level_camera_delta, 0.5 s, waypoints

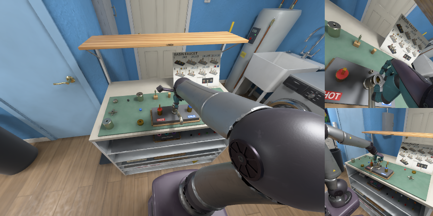R 85 464 483, 0 100 0, 12 0 99, 20, tips 17 22 107, 17 70 108, 6 44 67, -10 41 60, -21 40 54. Base. Head -7 46. Camera 580, 0 72 70, 100 0 0

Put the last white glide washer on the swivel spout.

R500511500500500500496t500502499i501496498m500500500r500500499l500500500 B500500500
